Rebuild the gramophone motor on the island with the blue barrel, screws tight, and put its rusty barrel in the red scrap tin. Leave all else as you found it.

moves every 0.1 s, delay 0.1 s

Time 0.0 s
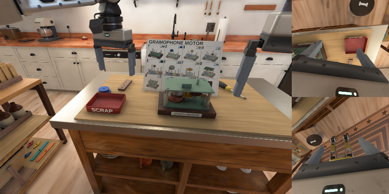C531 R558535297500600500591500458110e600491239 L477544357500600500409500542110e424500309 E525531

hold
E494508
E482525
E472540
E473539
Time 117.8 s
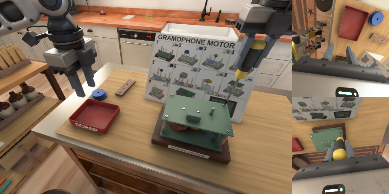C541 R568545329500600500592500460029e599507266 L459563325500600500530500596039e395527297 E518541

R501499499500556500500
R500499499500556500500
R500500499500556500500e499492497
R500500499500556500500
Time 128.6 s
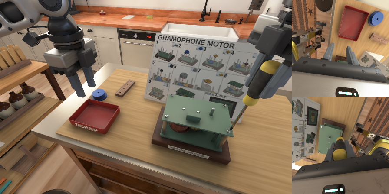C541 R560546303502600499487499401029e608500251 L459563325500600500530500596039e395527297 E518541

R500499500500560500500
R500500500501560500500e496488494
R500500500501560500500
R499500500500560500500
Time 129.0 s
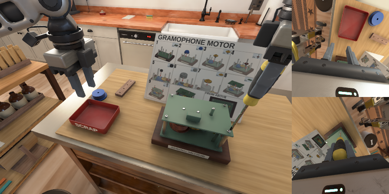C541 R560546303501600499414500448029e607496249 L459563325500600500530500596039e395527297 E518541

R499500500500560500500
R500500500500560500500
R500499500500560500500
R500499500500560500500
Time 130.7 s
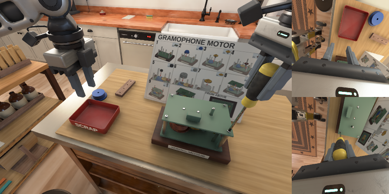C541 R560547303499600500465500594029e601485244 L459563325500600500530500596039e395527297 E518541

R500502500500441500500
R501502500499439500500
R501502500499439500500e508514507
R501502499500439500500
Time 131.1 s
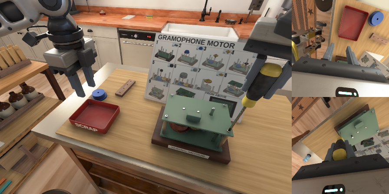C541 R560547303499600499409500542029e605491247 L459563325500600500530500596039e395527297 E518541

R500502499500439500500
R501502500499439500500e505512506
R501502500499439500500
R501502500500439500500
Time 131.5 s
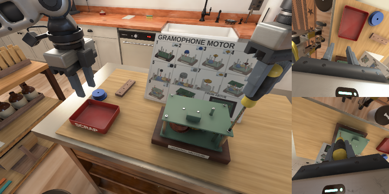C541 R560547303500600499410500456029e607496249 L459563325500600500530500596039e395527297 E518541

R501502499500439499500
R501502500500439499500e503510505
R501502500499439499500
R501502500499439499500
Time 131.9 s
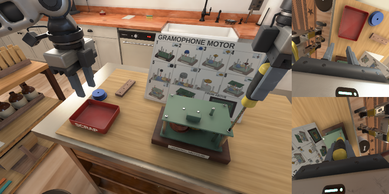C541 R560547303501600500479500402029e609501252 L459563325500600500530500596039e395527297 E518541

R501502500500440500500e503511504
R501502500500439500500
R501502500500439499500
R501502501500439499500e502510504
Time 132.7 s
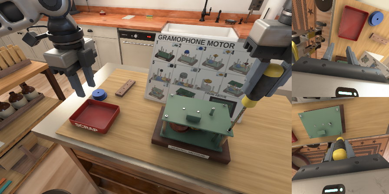C541 R560547303500600501600500500029e611510255 L459563325500600500530500596039e395527297 E518541

R500498500500464499500
R500494500500490500500
R501494500500522500500
R500497500500547500500e498490497
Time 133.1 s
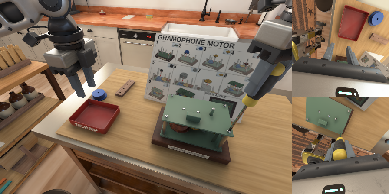C541 R560546303500600502599500517029e611510255 L459563325500600500530500596039e395527297 E518541

R500499500500558500500
R500500500500560500500
R500500500500560500500e497489496
R500499500500560500500
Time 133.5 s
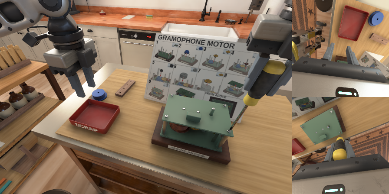C541 R560546303501600501576499435029e610505253 L459563325500600500530500596039e395527297 E518541

R500499500500560500500
R500500500501560500500e497489496
R500500500501560500500
R500500499500560500500
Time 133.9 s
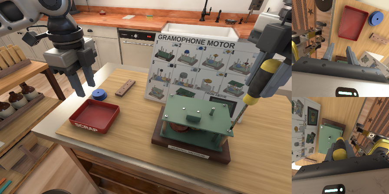C541 R560546303502600500498500400029e608501252 L459563325500600500530500596039e395527297 E518541

R500500499500560500500e496488495
R500500500500560500500
R499500500501560500500
R500500500501560500500e496488494
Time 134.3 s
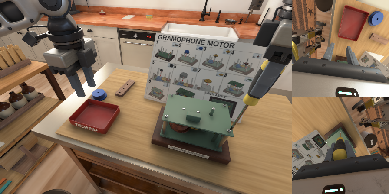C541 R560546303501600499414500448029e607496250 L459563325500600500530500596039e395527297 E518541

R500500500500560500500
R500499500500560500500
R500499500500560500500e494486492
R500500500500560500500
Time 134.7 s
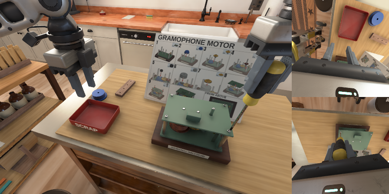C541 R560546303499600498406500535029e605491247 L459563325500600500530500596039e395527297 E518541

R499500500500560500500
R499500500500560500500e491486492
R500500500500560500500
R500500500500556500500
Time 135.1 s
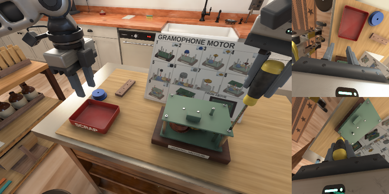C541 R560546303498600499458500591029e601485244 L459563325500600500530500596039e395527297 E518541

R500503500500536500500
R500507500500509500500
R500506500500477500500
R500503499500453500500e508511506
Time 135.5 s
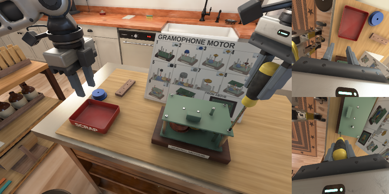C541 R560547303499600500474500597029e601484244 L459563325500600500530500596039e395527297 E518541

R501502500500442500500
R501502500499439500500
R501502500499438500500
R501502499500439500500e507513506
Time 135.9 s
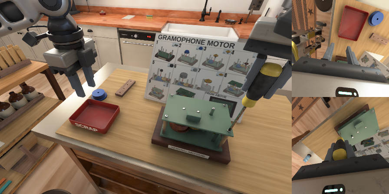C541 R560547303499600499405500532029e604490247 L459563325500600500530500596039e395527297 E518541

R501502499500439500500
R501502500499439500500
R501502500499439500500
R501502500499439500500e505511505
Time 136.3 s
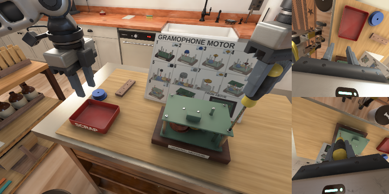C541 R560547303501600499410500456029e607496249 L459563325500600500530500596039e395527297 E518541

R501502500500438500500
R501502500500438500500
R501502500499439500500
R501502500499439500500e503510504
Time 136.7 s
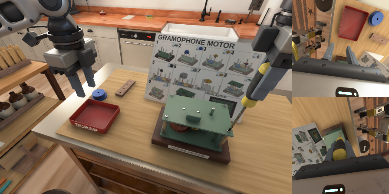C541 R560547303501600500489500401029e609501252 L459563325500600500530500596039e395527297 E518541

R501502500500439500500
R501502500500439500500
R501502500500439499500e503511504
R501502501500439499500
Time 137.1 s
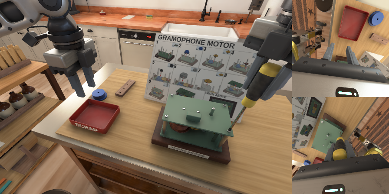C541 R560547303501600501563500422029e610505253 L459563325500600500530500596039e395527297 E518541

R501502501500439500500
R501502501499439500500e502510503
R501502500500439500500
R500502500500443499500
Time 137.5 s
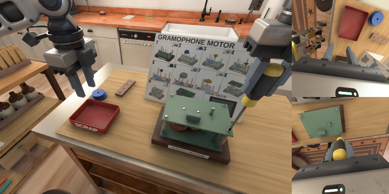C541 R560547303500600502600500500029e611509254 L459563325500600500530500596039e395527297 E518541

R500502500500463500500
hold
R501503500500497500500
hold
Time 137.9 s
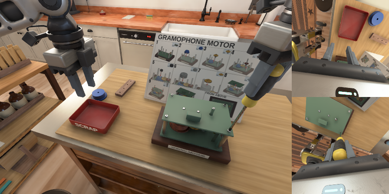C541 R560547303500600502595500532029e611511255 L459563325500600500530500596039e395527297 E518541

R500502501
R500498501
R501494500500504500500
R501494500500524500500e499491497
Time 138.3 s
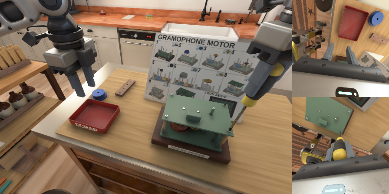C541 R560546303500600502597500525029e611510255 L459563325500600500530500596039e395527297 E518541

R500497500500547500500e498488496
R500499500500558500500
R500500500500560500500
R500500500500560500500e498489496
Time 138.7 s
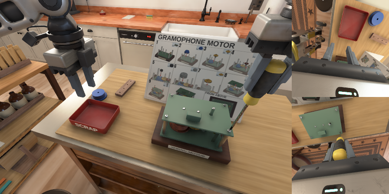C541 R560545303501600501589499454029e610506254 L459563325500600500530500596039e395527297 E518541

R500500500500560500500
R500499499501560500500
R500500500501560500500e497489495
R501500500500560500500
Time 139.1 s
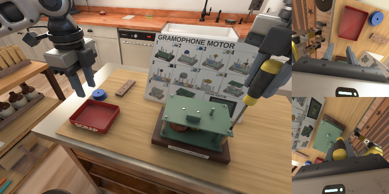C541 R560546303502600500520500402029e609502252 L459563325500600500530500596039e395527297 E518541

R500499500500560500500
R500499500500560500500e496488495
R500500500501560500500
R499500499501560500500
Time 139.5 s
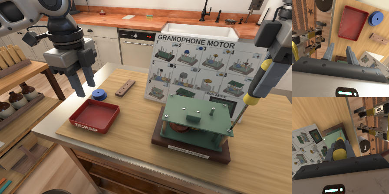C541 R560546303501600499436500423029e607497250 L459563325500600500530500596039e395527297 E518541

R499500499500560500500e495488494
R500500500500560500500
R500499500500560500500
R500500500500560500500e494486493
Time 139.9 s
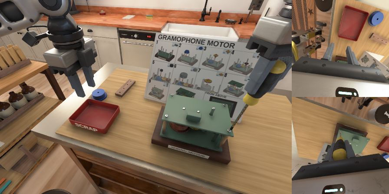C541 R560546303500600498400500502029e605492248 L459563325500600500530500596039e395527297 E518541

R500500500500560500500
R499500500501560500500
R499499500501560500500e491485492
R500499500500560500500
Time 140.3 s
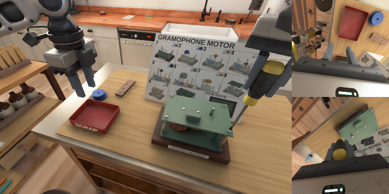C541 R559546303499600500448499585029e602486244 L459563325500600500530500596039e395527297 E518541

R500500500500556500500
R500504501500536500500
R500507500500509500500
R500506500500477500500
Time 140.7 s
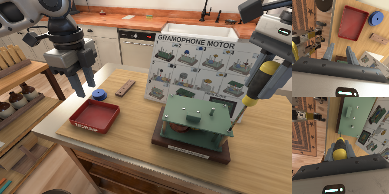C541 R559547303499600500486500599029e599483243 L459563325500600500530500596039e395527297 E518541

R501503500500453500500e508512505
R501502500499442500500
R501502500499439500500
R501502500500438500500
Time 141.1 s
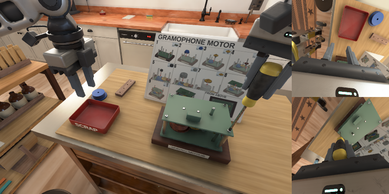C541 R560547303499600499421500561029e603488246 L459563325500600500530500596039e395527297 E518541

R501502499500439500500e508513507
R501502499500439500500
R501502500499439500500
R501502500499439500500e505513506
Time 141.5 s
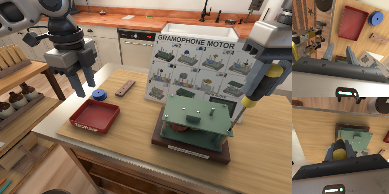C541 R560547303500600499406500466029e606494249 L459563325500600500530500596039e395527297 E518541

R501502500499439500500
R501502500500439500500
R501502500500439500500e505512505
R501502500500438500500
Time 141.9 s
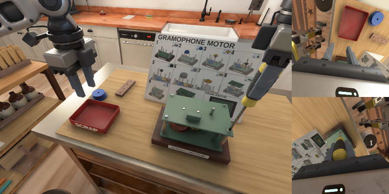C541 R560547303501600499457500410029e608499251 L459563325500600500530500596039e395527297 E518541

R501502500500438499500
R501502501499439499500e503511504
R501502501499439500500
R501502500500439500500
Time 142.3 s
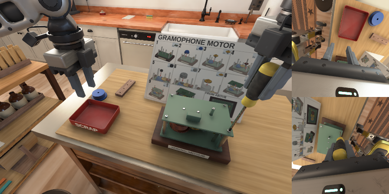C541 R560547303502600500544500410029e609503253 L459563325500600500530500596039e395527297 E518541

R501502500500439500500e504511503
R501502500500439500500
R500502501500439499500
R500502501500439499500e502510503
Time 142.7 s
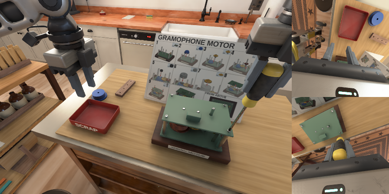C541 R560547303501600502598500478029e611508254 L459563325500600500530500596039e395527297 E518541

R500502501500443500500
R501498500500464500500
R501494500500490500500
R501494500500522500500
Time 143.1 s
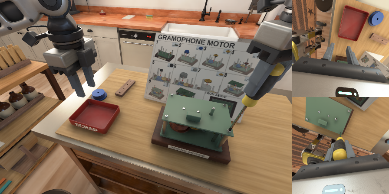C541 R560546303500600502596500529029e611510255 L459563325500600500530500596039e395527297 E518541

R500497500500547500500e498489497
R500499500500557500500
R500499500500559500500
R500500500500560500500e497489496
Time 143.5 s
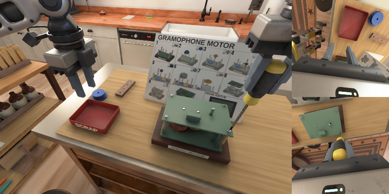C541 R560546303502600501583499445029e610506254 L459563325500600500530500596039e395527297 E518541

R500500500500560500500
R500500500501560500500
R500500500501560500500e497489495
R500500499500560501500
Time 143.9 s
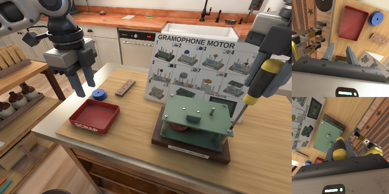C541 R560546303502600500520499402029e608501252 L459563325500600500530500596039e395527297 E518541

R500499500500561501500
R500500500500561500500e496487494
R500500500500560499500
R499499499500560499500
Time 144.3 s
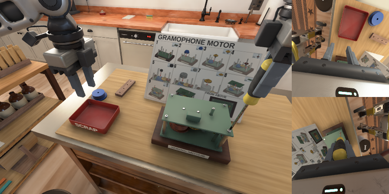C541 R560545303501600498436500423029e607496250 L459563325500600500530500596039e395527297 E518541

R500500500501560500500
R500500500501560500500e495487493
R500500499500560500500
R499499500500560500500
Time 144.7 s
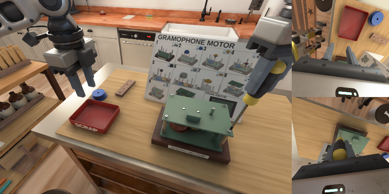C541 R560546303500600498401500513029e605491247 L459563325500600500530500596039e395527297 E518541

R500500501500560500500e492486493
R500500500500560500500
R500499500500560500500
R500500500500560500500e489485492
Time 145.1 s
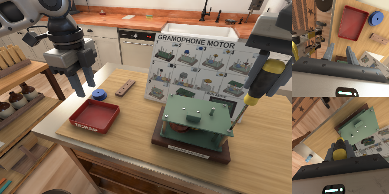C541 R560546303499600499439500579029e601485244 L459563325500600500530500596039e395527297 E518541

R500500501501556500500
R500499500500535500500
R500499500500513500500
R500500500
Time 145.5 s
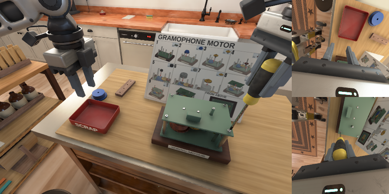C541 R560545303498600500489500599029e598481242 L459563325500600500530500596039e395527297 E518541

hold
hold
R500504500
R500507500500496500500
R500506500500475500500
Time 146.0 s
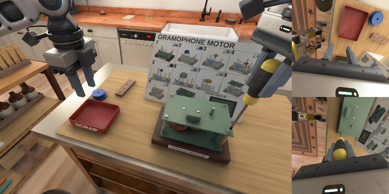C541 R560547303499600500486500599029e598482242 L459563325500600500530500596039e395527297 E518541

R500502500500453500500
R501502500499442500500
R501502500499439500500e510514507
R501502499500439500500
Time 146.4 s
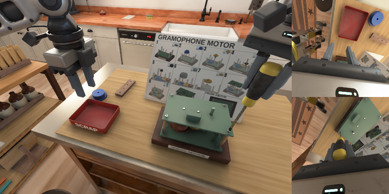C541 R560547303499600499421500561029e603487245 L459563325500600500530500596039e395527297 E518541

R501502499500439500500
R501502500499439500500e507514507
R501502500499439500500
R500502500500439499500
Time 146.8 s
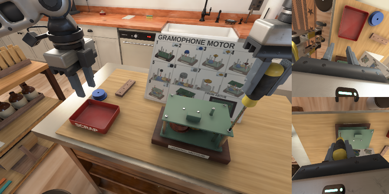C541 R560547303500600499401500487029e606493248 L459563325500600500530500596039e395527297 E518541

R501502500500439499500e505512506
R501502500499439500500
R501502500499440500500
R501502500500440500500e504511504
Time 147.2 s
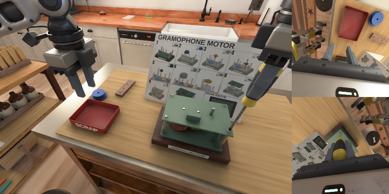C541 R560547303501600499448500415029e608499251 L459563325500600500530500596039e395527297 E518541

R501502500500439500500
R501502500500439499500
R500502501500439499500e503511504
R501502501499439499500
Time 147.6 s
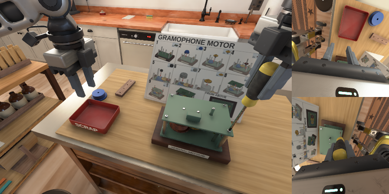C541 R560547303502600501533500406029e609503252 L459563325500600500530500596039e395527297 E518541

R501502501500439500500
R501502500500439500500e504511503
R500502500500439500500
R500502500500439499500e502509503
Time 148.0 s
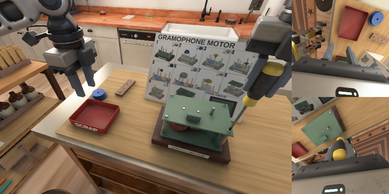C541 R560547303500600502594500467029e611508254 L459563325500600500530500596039e395527297 E518541

R500502500500443499500
R500498500500464500500
R500494500500490500500
R500494500500520500500
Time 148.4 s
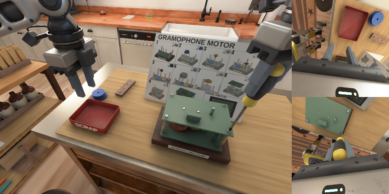C541 R560546303499600502595500530029e611509254 L459563325500600500530500596039e395527297 E518541

R500497500500544500500e497489497
R500499500500554500500
R500500500500556500500
R500500500500556500500e498490497
